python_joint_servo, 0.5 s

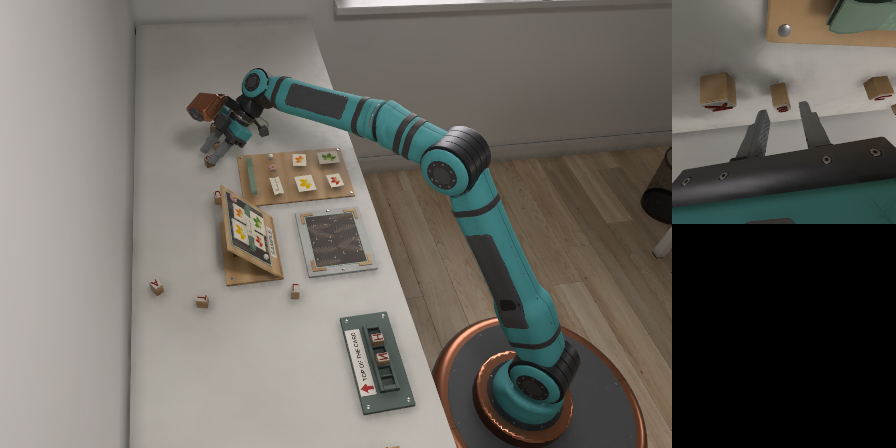R joints 35 35 69 48 66 -86, 949 -435 859, 59 41 -70, -58 82 0, 38. Base. Camera 656 699 1907, -4 -66 -75, -100 -4 8
arm.servo_j([0.608, 0.603, 1.202, 0.831, 1.153, -1.510])
arm.gripper.move(0.038)
base.move(0.000, 0.000, 0.000)

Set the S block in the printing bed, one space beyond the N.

arm.servo_j([0.607, 0.605, 1.211, 0.833, 1.146, -1.517])
